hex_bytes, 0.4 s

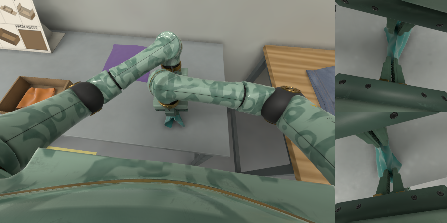R 28 509 257, 17 98 12, 98 -16 -10, 9. L 31 508 331, 13 96 -26, -98 17 11, 4. Base. Head 7 63. Camera 1399, 0 89 45, 100 0 0

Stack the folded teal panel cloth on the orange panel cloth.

7E16958FA7807F97F4F3F7C19648EB86E80381FFFF800800800800800
